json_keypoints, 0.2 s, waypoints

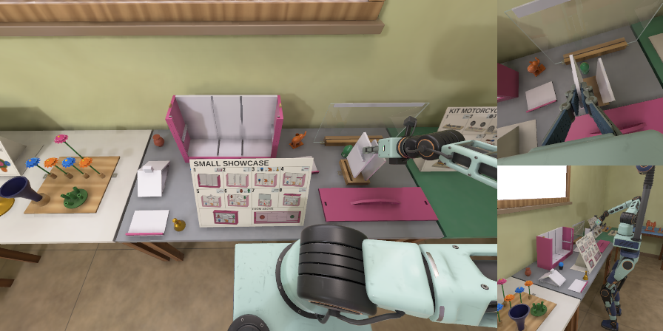R 460 -338 207, 58 -1 -81, 0 -100 1, 7. Base. Camera -9 134 811, 56 -1 -83, -1 -100 0
{"arm": {"points": [390.0, -336.9, 304.7, 460.1, -324.2, 207.1, 460.0, -351.2, 207.3]}, "base": [0.0, 0.0, 0.000]}

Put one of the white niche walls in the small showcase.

{"arm": {"points": [393.1, -328.9, 319.6, 463.2, -319.5, 222.1, 463.1, -339.9, 222.2]}, "base": [-0.2, 0.0, 0.000]}
